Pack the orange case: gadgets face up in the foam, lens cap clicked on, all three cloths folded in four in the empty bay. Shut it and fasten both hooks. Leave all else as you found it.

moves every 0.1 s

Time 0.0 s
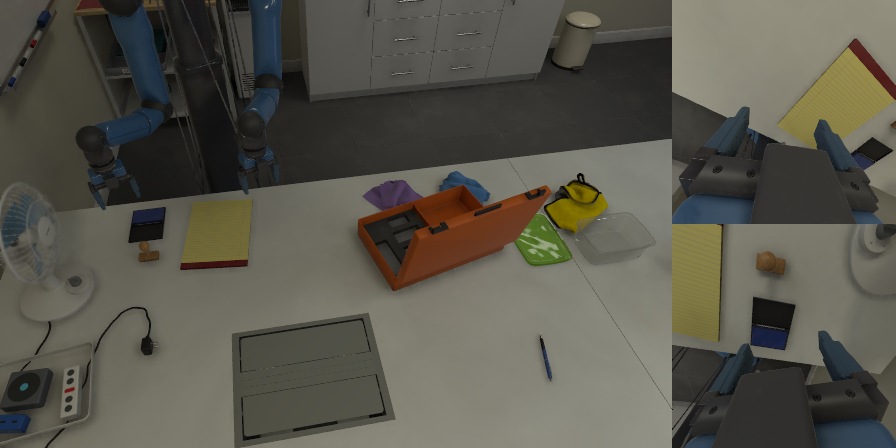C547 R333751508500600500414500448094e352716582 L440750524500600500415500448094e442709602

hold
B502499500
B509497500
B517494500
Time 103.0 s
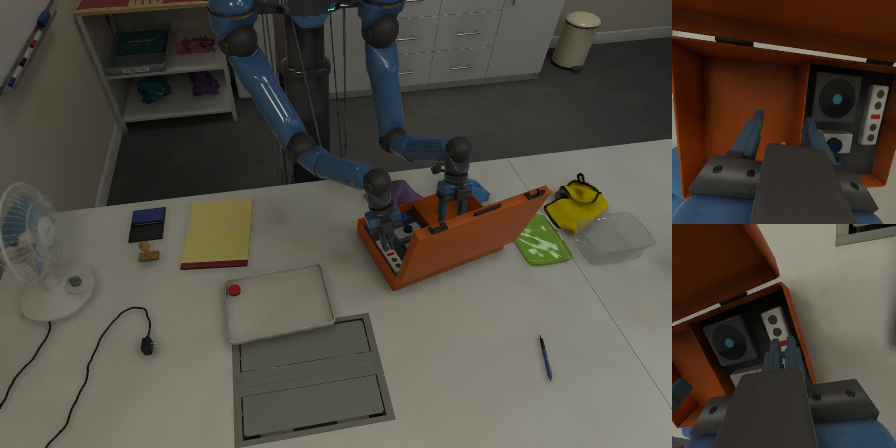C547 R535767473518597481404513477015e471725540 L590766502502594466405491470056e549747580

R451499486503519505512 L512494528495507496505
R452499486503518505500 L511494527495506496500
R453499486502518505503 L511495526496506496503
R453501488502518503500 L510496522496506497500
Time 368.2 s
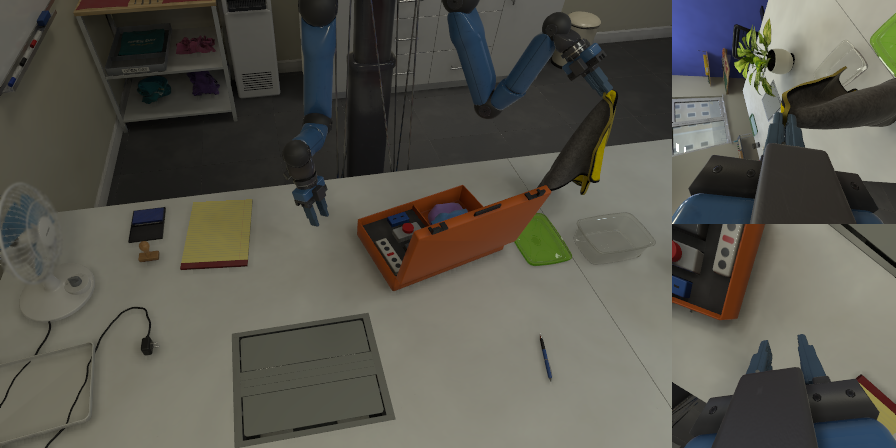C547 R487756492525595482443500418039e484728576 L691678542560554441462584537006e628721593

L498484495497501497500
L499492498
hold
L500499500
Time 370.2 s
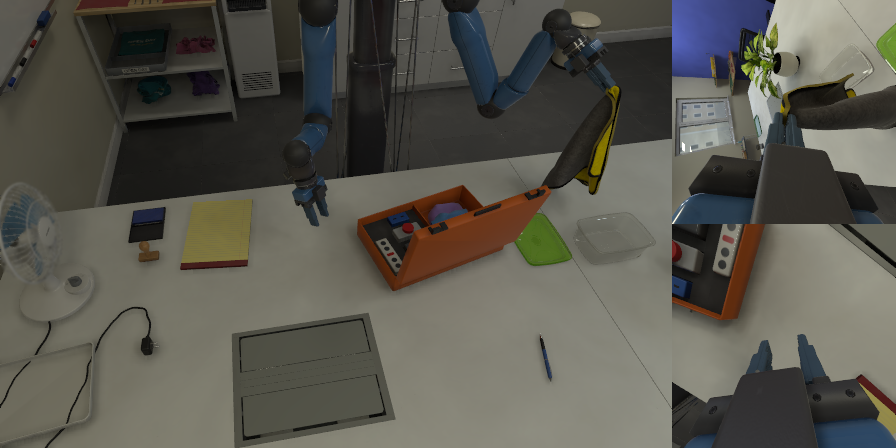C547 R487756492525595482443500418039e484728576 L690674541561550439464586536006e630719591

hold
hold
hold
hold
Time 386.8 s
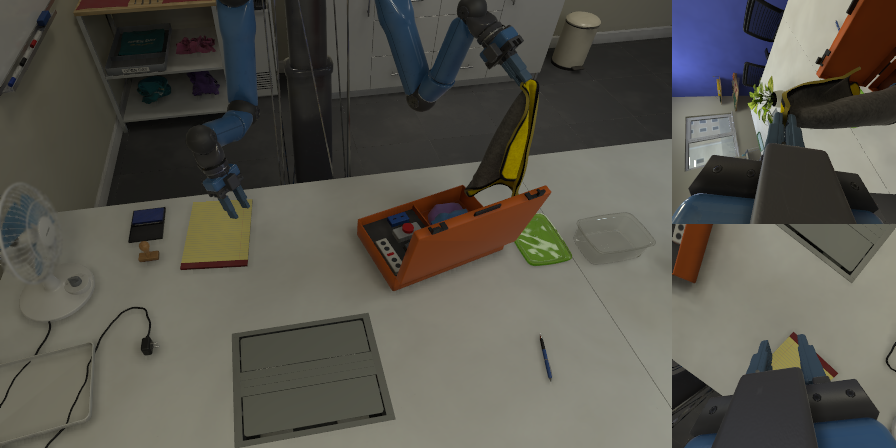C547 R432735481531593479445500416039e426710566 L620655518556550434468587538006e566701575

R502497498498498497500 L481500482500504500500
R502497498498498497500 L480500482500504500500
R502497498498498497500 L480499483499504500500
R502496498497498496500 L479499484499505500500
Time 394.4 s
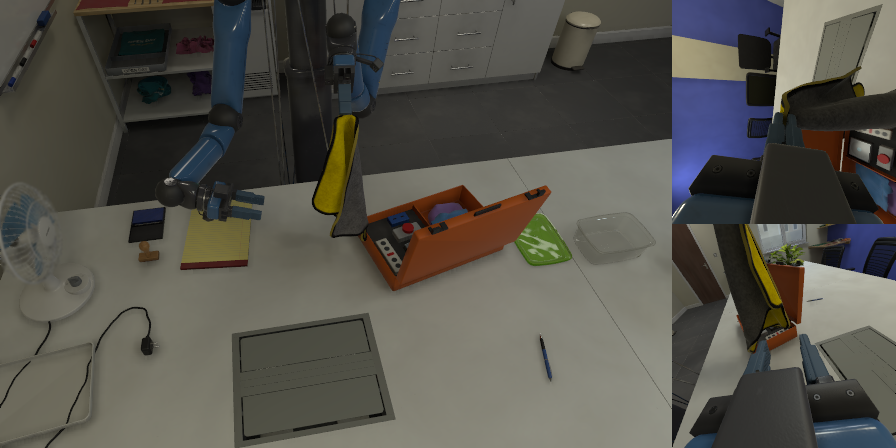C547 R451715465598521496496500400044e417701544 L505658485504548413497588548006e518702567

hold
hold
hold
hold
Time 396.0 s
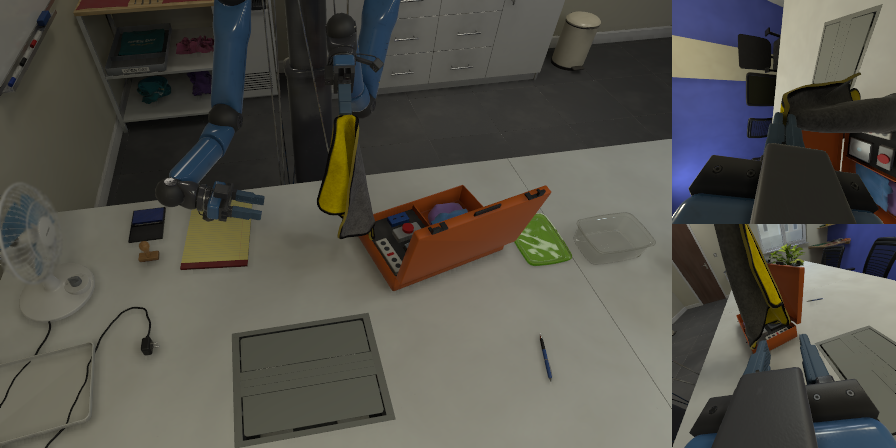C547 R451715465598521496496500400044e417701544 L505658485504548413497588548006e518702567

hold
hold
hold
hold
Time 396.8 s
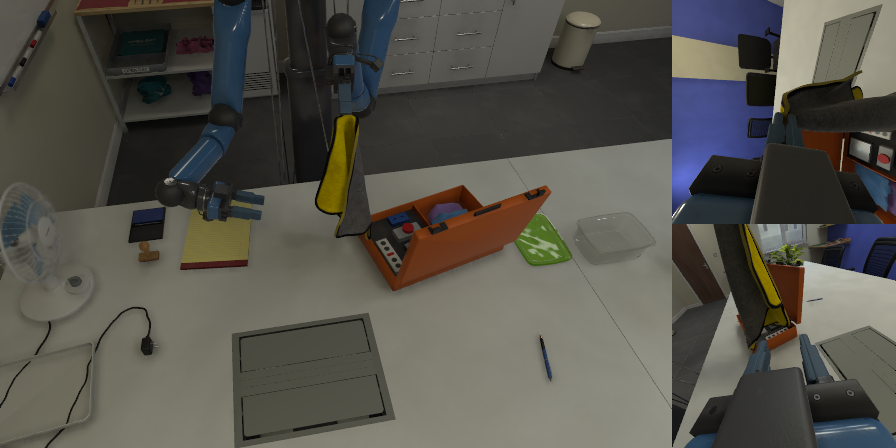C547 R451715465598521496496500400044e417701544 L505658485504548413497588548006e518702567

hold
hold
hold
hold
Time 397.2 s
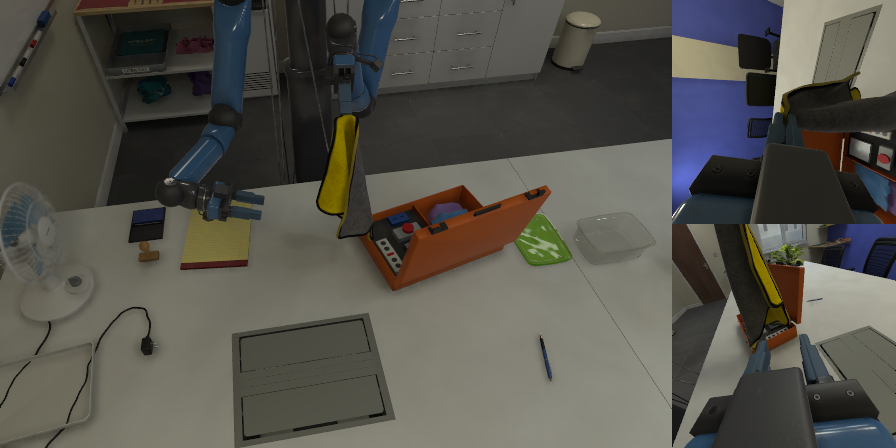C547 R451715465598521496496500400044e417701544 L505658485504548413497588548006e518702567

hold
hold
hold
hold
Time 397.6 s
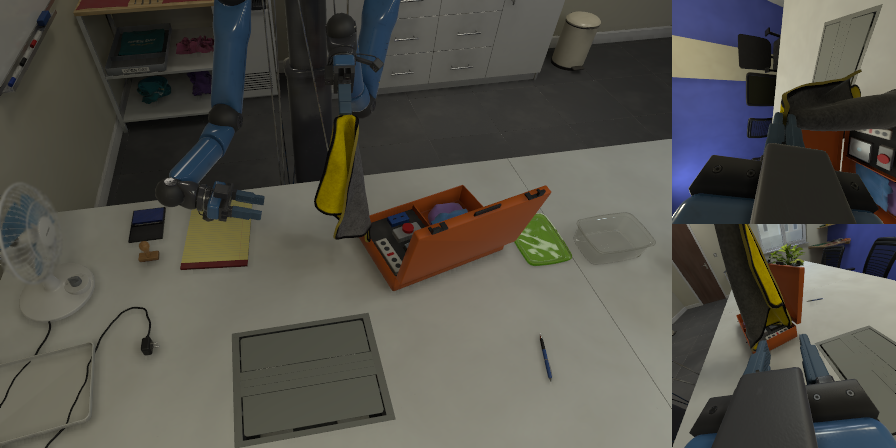C547 R451715465598521496496500400044e417701544 L505658485504548413497588548006e518702567

hold
hold
hold
hold
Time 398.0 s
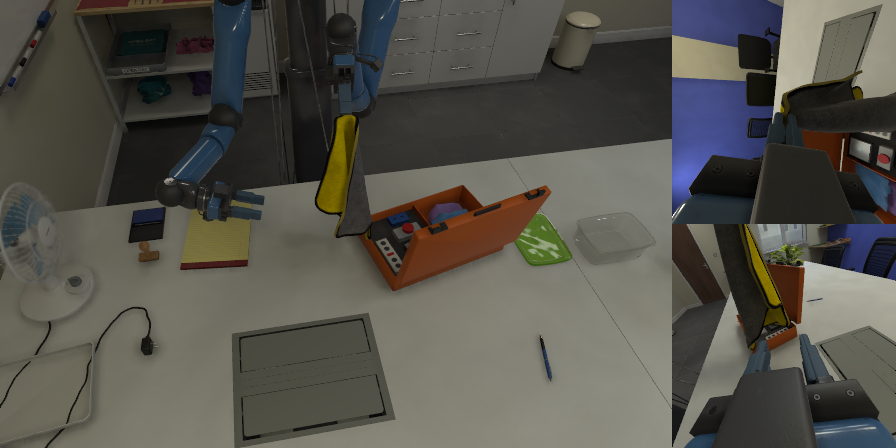C547 R451715465598521496496500400044e417701544 L505658485504548413497588548006e518702567

hold
hold
hold
hold
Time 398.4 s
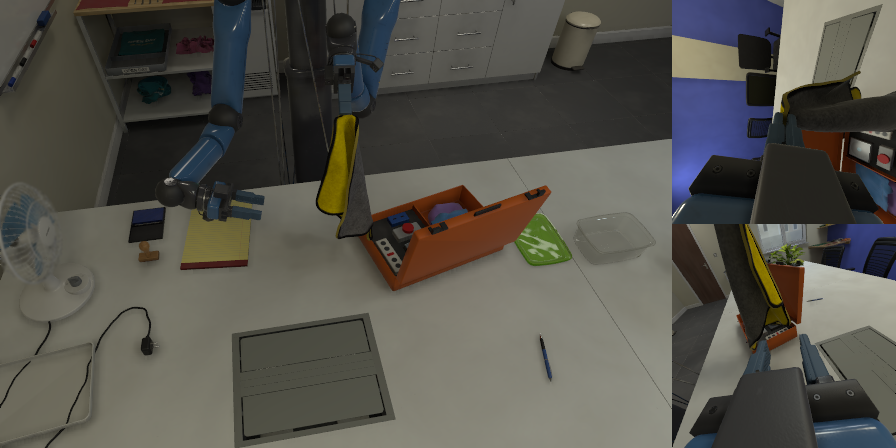C547 R451715465598521496496500400044e417701544 L505658485504548413497588548006e518702567

hold
hold
hold
hold
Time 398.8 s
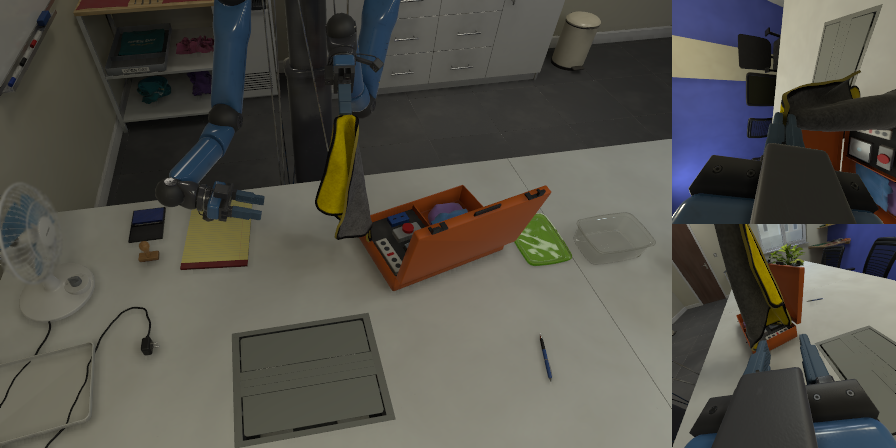C547 R451715465598521496496500400044e417701544 L505658485504548413497588548006e518702567

hold
hold
hold
hold
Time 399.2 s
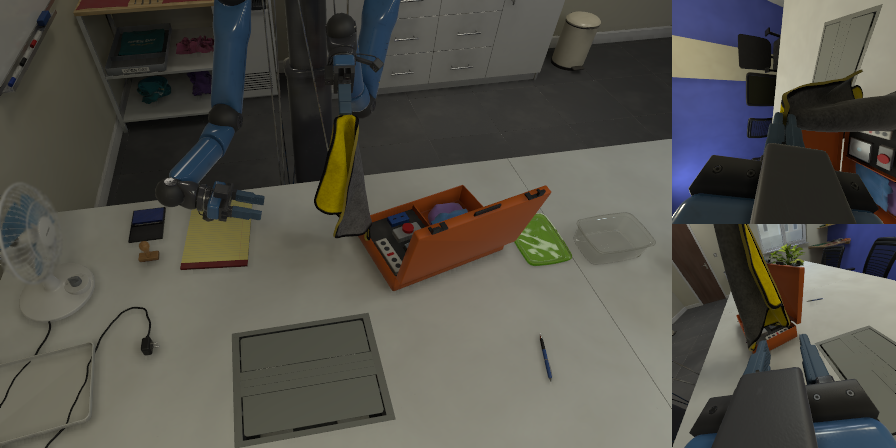C547 R451715465598521496496500400044e417701544 L505658485504548413497588548006e518702567

hold
hold
hold
hold
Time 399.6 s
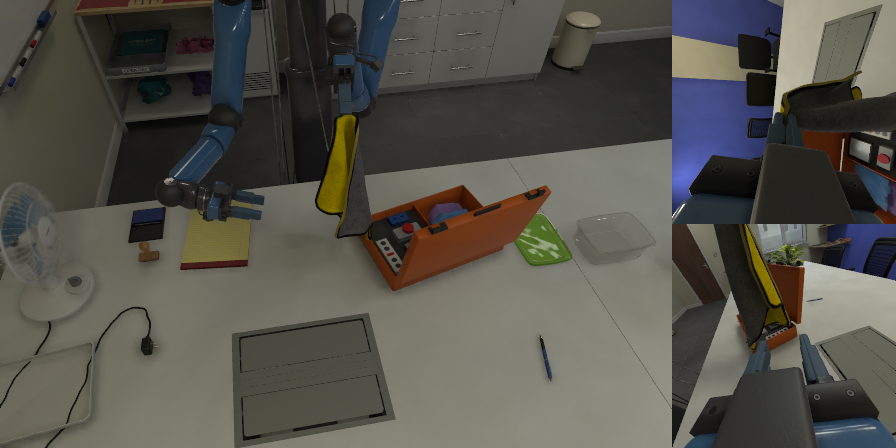C547 R451715465598521496496500400044e417701544 L505658485504548413497588548006e518702567

hold
hold
hold
hold
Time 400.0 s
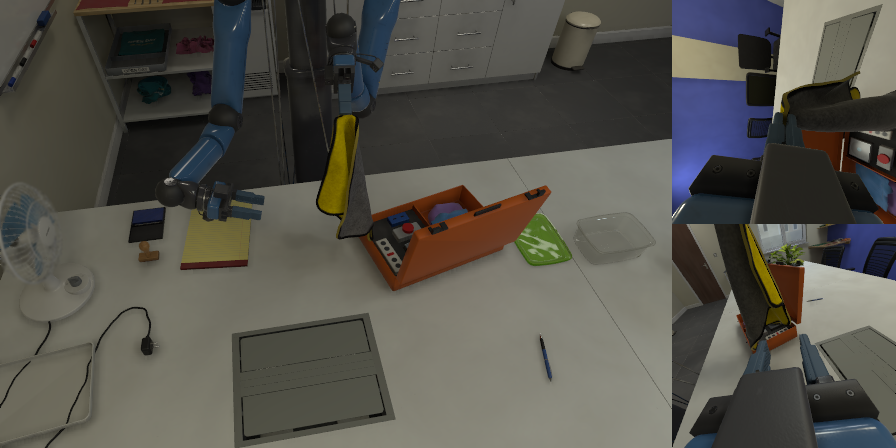C547 R451715465598521496496500400044e417701544 L505658485504548413497588548006e518702567

hold
hold
hold
hold
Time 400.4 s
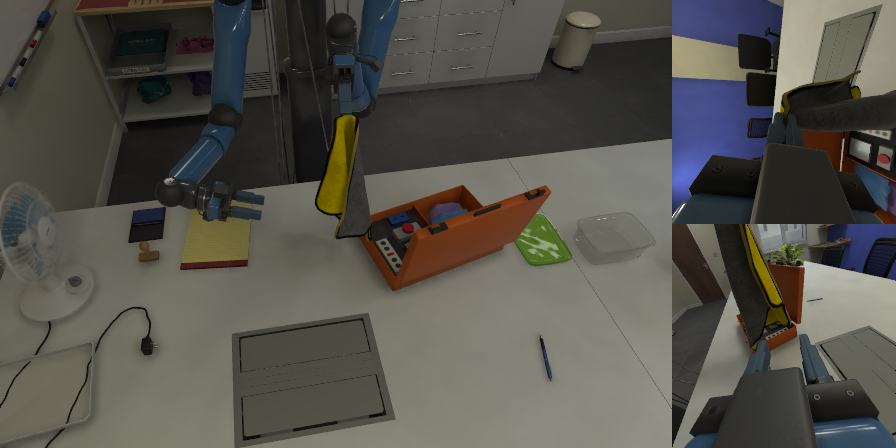C547 R451715465598521496496500400044e417701544 L505658485504548413497588548006e518702567

hold
hold
hold
hold
hold
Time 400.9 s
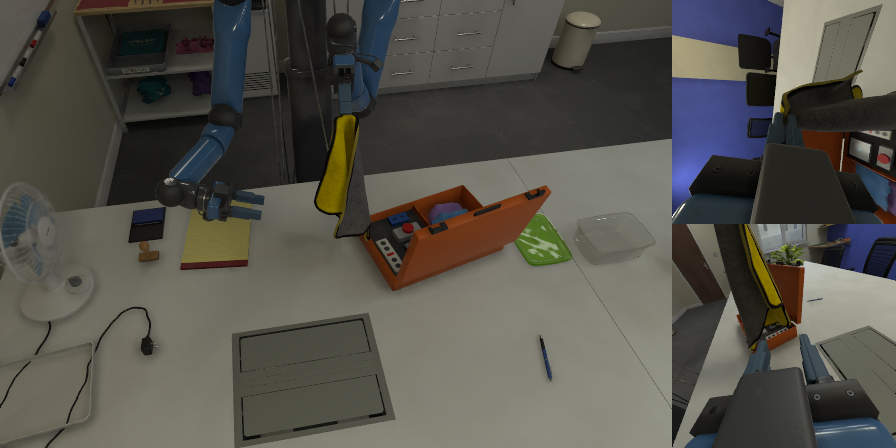C547 R451715465598521496496500400044e417701544 L505658485504548413497588548006e518702567

hold
hold
hold
hold
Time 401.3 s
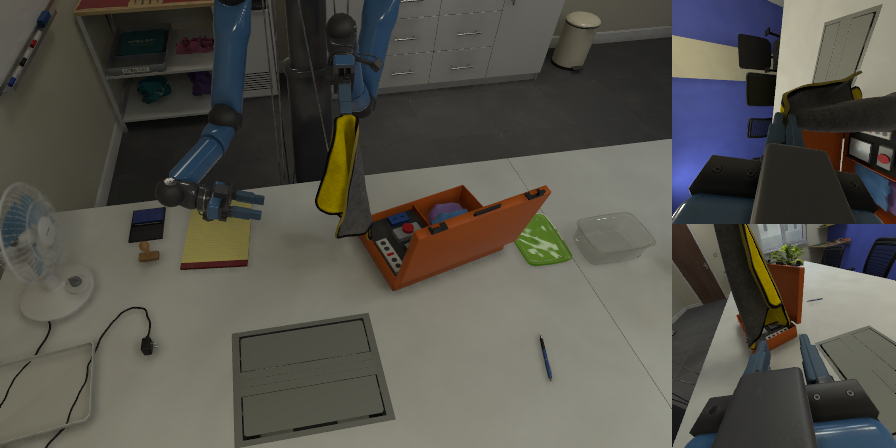C547 R451715465598521496496500400044e417701544 L505658485504548413497588548006e518702567

hold
hold
hold
hold
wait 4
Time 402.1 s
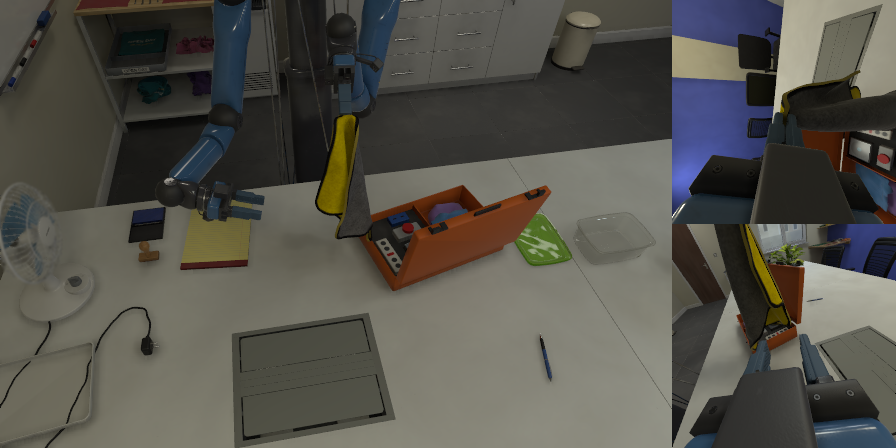C547 R451715465598521496496500400044e417701544 L505658485504548413497588548006e518702567

hold
hold
hold
hold
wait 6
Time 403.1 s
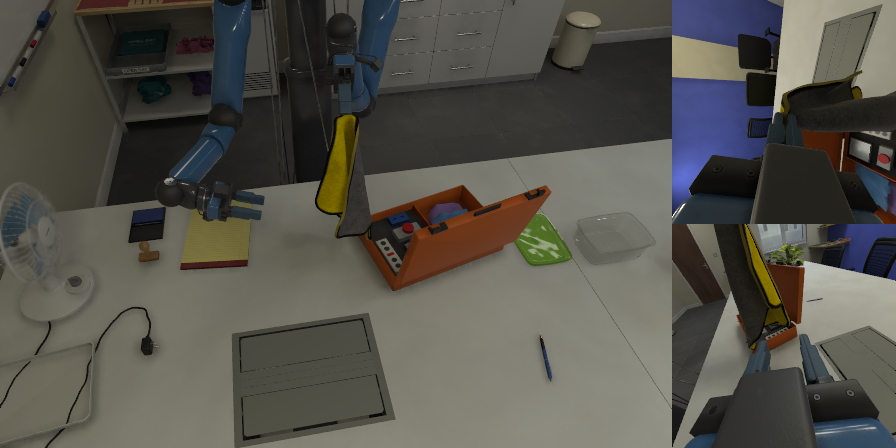C547 R451715465598521496496500400044e417701544 L505658485504548413497588548006e518702567

hold
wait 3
R505500502499503500500
R511499504499506499500
R517498506500509498500
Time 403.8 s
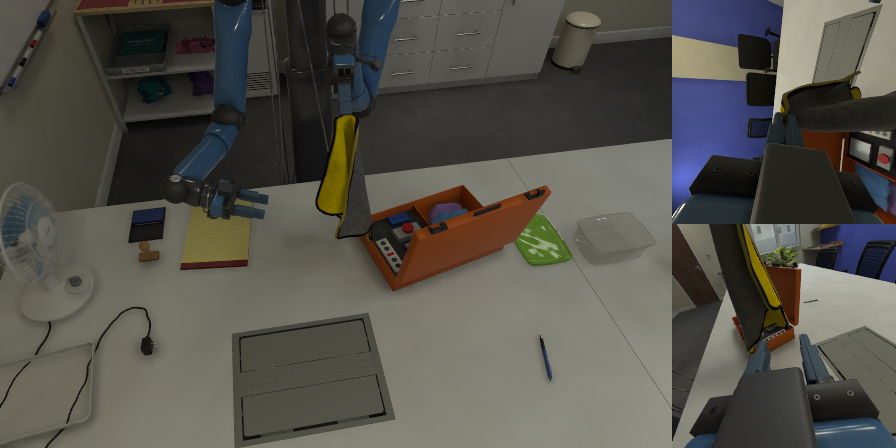C547 R455715466597520490490500401044e419703548 L505658485504548413498588548006e518702567

R521498507500511498500
R523498508499512499500
R523498508499513499497
R522498508500513498500
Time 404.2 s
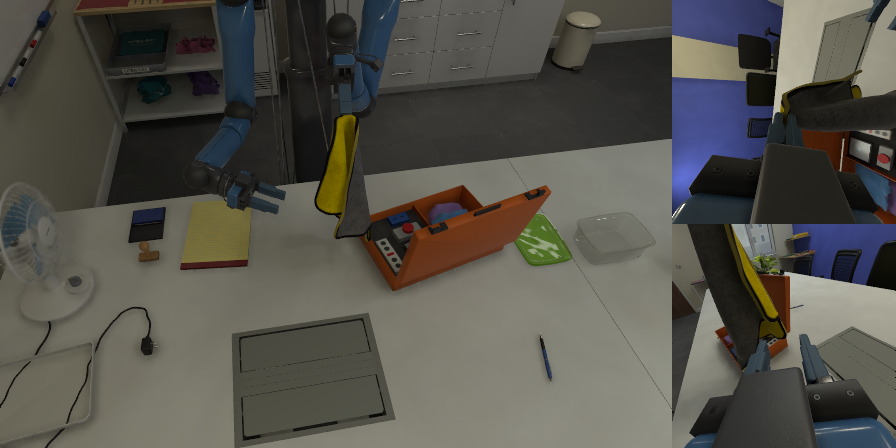C547 R465715470594519472471499404043e425709562 L505658485504548413497588548006e518702567

R522498508500513498500
R522498507499513498500
R521498508499513498500
R521498508499513498500
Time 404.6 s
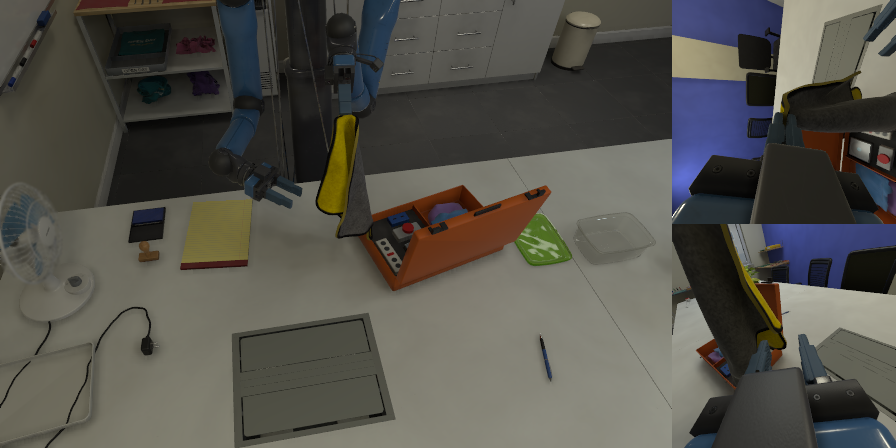C547 R474714473587516453453500412041e429711578 L505658485504548413497588548006e518702567

R520498508499512499500
R516499507500510499500
R511499505500507499500
R506499502
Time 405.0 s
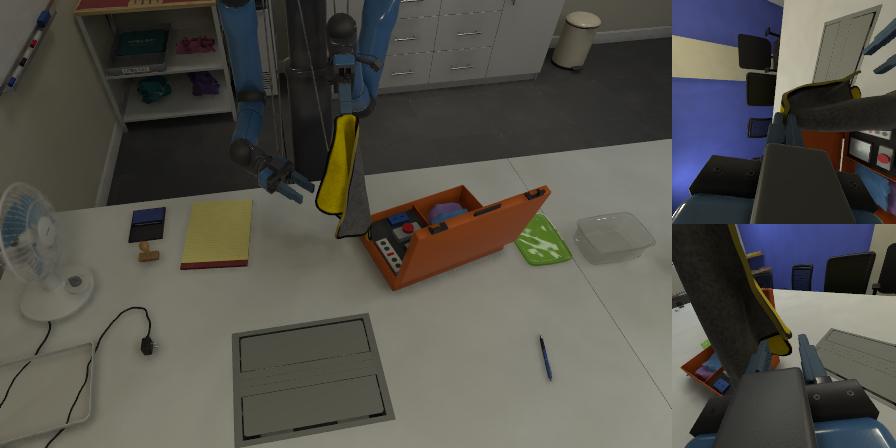C547 R481713476580515442442500419041e429712589 L505658485504548412497588548006e518702567

hold
hold
hold
hold
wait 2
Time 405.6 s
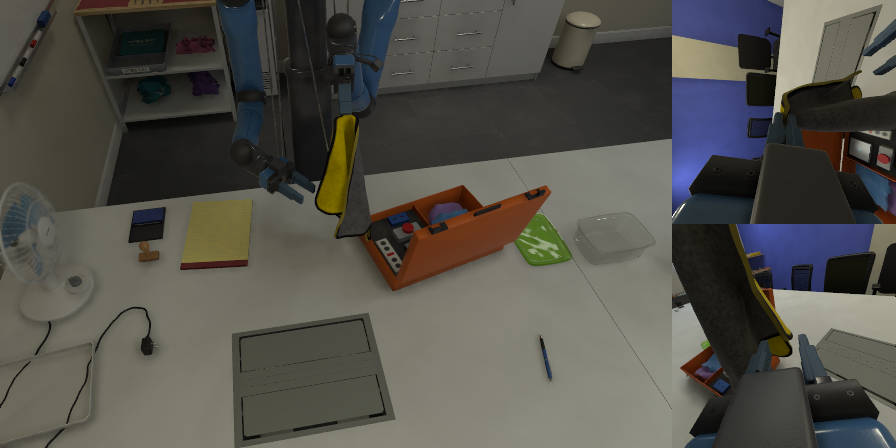C547 R481713475580515442442500419041e429712589 L505658485504548413497588548006e518702567

hold
R503501497500501500497
R507502494
R512503492
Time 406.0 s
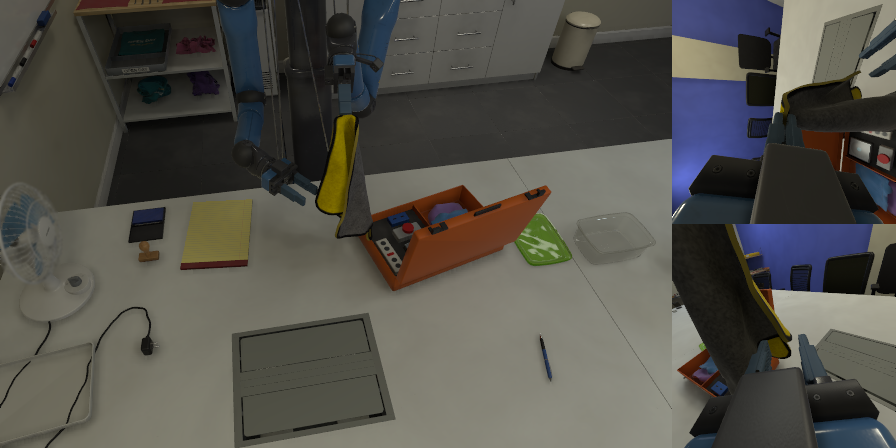C547 R483714474580515442441500419041e429712588 L505658485504548413497588548006e518702567

R515504490
R516504489
R515503488500500500491
R513503491
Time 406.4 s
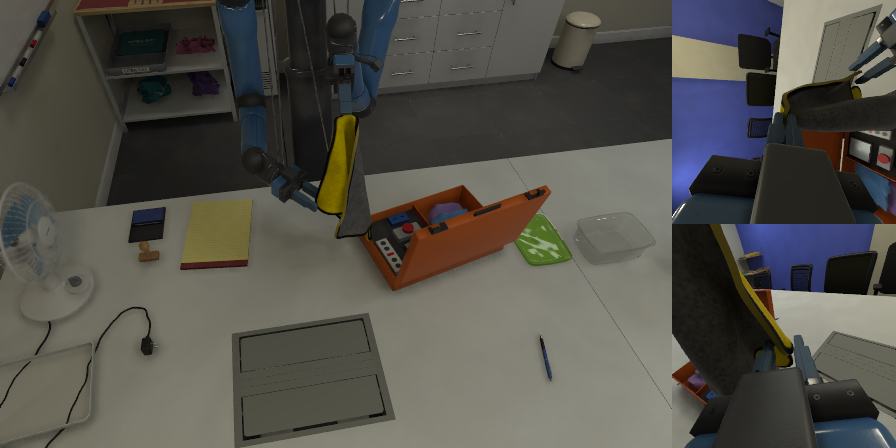C547 R490716468580514442441500419029e430712582 L505658485504548413497588548006e518702567

R509502494
R504501498
hold
R500500500500500500493
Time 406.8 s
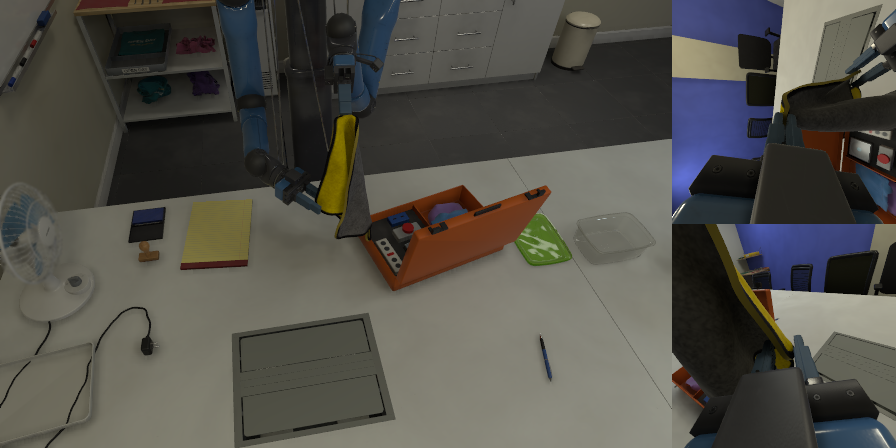C547 R492716467580515442441500419022e430711580 L505658485504548413497588548006e518702567

hold
hold
R500500500500500500493
hold
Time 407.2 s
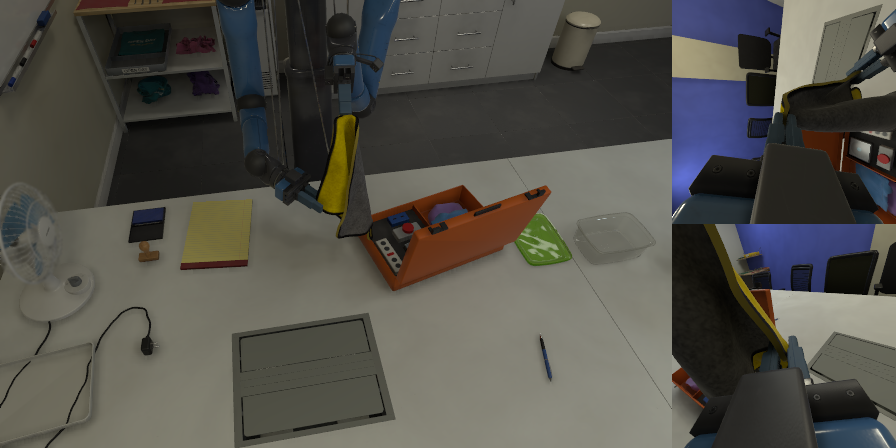C547 R492716467580514442441500419015e430711580 L505658485504548413497588548006e518702567

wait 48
R500499501500500500493
hold
R500500500
hold
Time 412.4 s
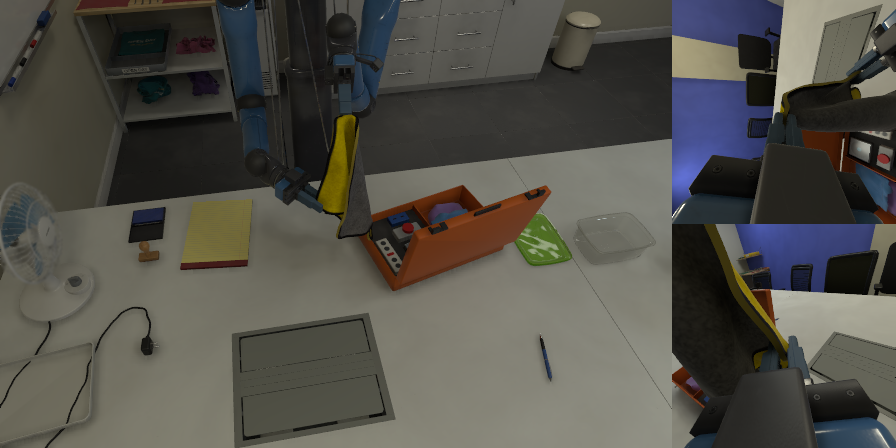C547 R492716467580515442441500419015e430711580 L505658485504548413497588548006e518702567

hold
hold
hold
hold
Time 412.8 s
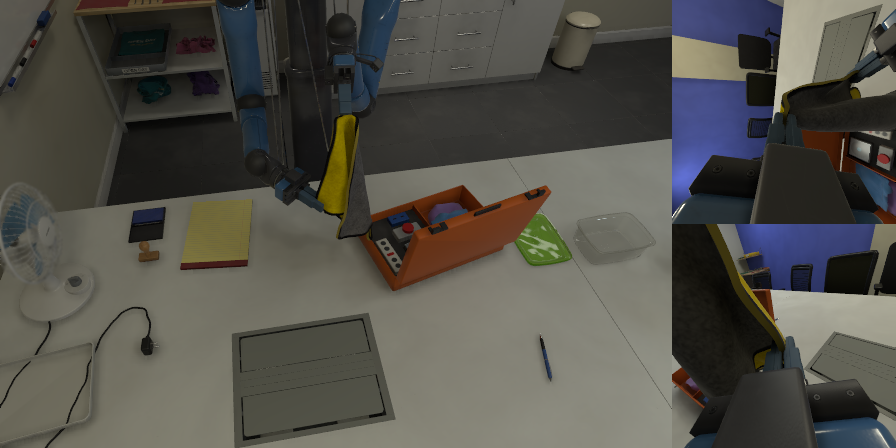C547 R492716467580514442441500419007e430711580 L505658485504548413497588548006e518702567

hold
hold
hold
hold
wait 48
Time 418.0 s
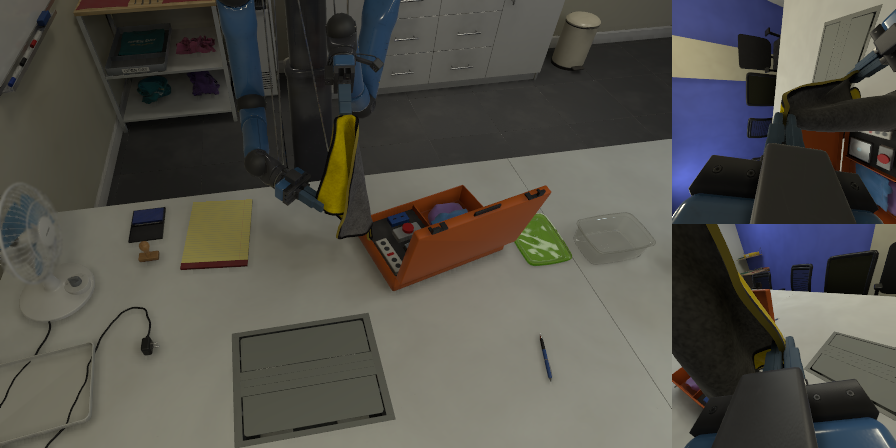C547 R492716467580514442441500419007e430711580 L505658485504548413497588548006e518702567

R497498500499500502500 L501499500
R493496498498500505500 L502499499501501501500
R490495497498499508500 L503499498501502503500
R488493497498499510500 L503499498501503503500
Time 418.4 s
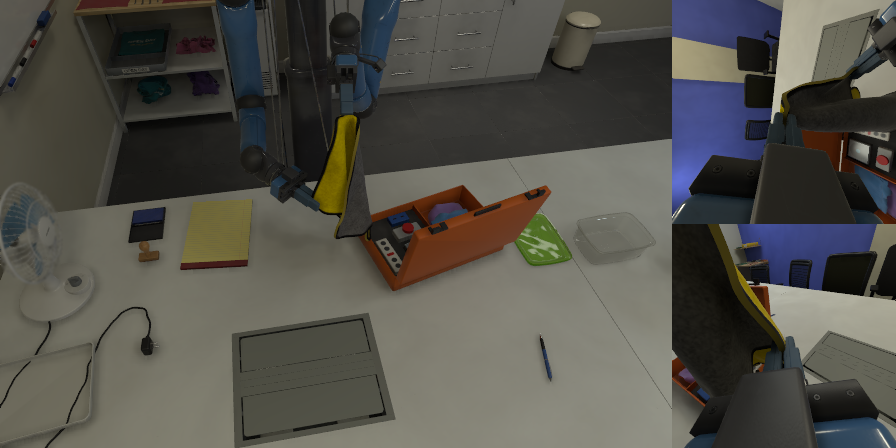C547 R488715466579520442442493419007e430711579 L506658484501549413496587549006e519702566

R487493496498499511500 L504499498502504503500
R487493496498499511500 L504499498502504503500
R487492496498500511500 L504500498502503503500
R486491496497500511500 L504500498501503503500
